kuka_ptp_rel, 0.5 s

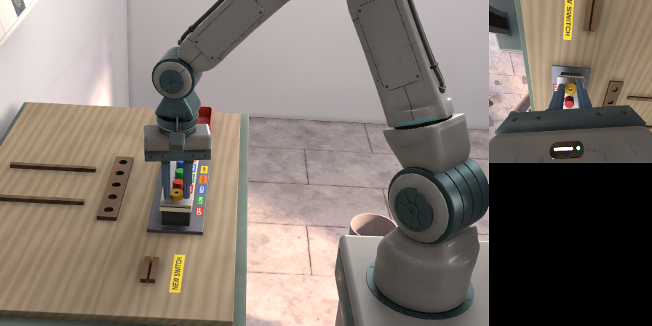R joints 49 26 27 116 -18 41 70, 451 -202 959, 0 0 -100, 99 15 0, 23. Torso joints 545. Base. Camera 378 915 1661, -3 -87 -50, -100 1 5

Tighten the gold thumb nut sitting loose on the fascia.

PTP_REL {A1 -11.67, A2 -1.59, A3 -14.50, A4 0.05, A5 10.08, A6 -1.30, A7 51.77}
GRIP(0.0)
